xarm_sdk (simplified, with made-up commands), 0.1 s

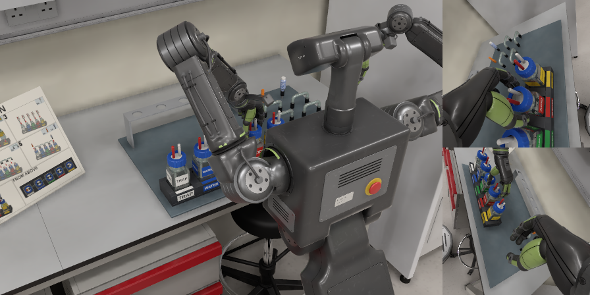R 310 -301 284, 0 1 -100, 69 72 1, 24, tips 15 27 124, 24 66 125, 6 66 126, -10 40 66, -22 39 60. L 398 -20 155, -2 0 -100, -54 84 1, 61, tips 15 -9 124, 24 -85 125, 6 -84 125, -10 -41 66, -22 -39 59. Base. Camera -669 663 1038, 70 -38 -60, -49 -87 -2
right.set_servo_cartesian([309.8, -300.7, 284.2, 179.6, 0.0, 136.0])
right.set_gripper_position(212)
right.move_thumb(15.1, 27.3, 124.4)
right.move_index(23.9, 66.4, 125.4)
right.move_middle(6.4, 65.9, 125.7)
right.move_ring(-9.7, 40.4, 65.8)
right.move_little(-21.6, 38.8, 59.8)
left.set_servo_cartesian([397.7, -20.1, 154.6, 179.3, -0.6, -147.5])
left.set_gripper_position(536)
left.move_thumb(15.4, -8.9, 124.3)
left.move_index(23.6, -84.5, 125.5)
left.move_middle(6.4, -84.4, 125.2)
left.move_ring(-9.7, -40.5, 65.7)
left.move_little(-21.7, -39.1, 59.4)
base.move(0.0, 0.0, 0.0)

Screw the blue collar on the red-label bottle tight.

right.set_servo_cartesian([309.6, -300.8, 284.0, 179.5, -0.1, 136.0])
right.set_gripper_position(213)
right.move_thumb(14.7, 27.3, 124.4)
right.move_index(23.5, 67.0, 125.5)
right.move_middle(5.7, 66.2, 125.1)
right.move_ring(-9.7, 39.7, 65.8)
right.move_little(-21.5, 38.8, 59.9)
left.set_servo_cartesian([398.2, -20.2, 154.6, 179.2, 0.1, -144.5])
left.set_gripper_position(542)
left.move_thumb(15.4, -9.0, 124.3)
left.move_index(23.6, -85.3, 125.5)
left.move_middle(6.4, -85.0, 125.3)
left.move_ring(-9.7, -40.4, 65.1)
left.move_little(-21.5, -39.1, 59.5)
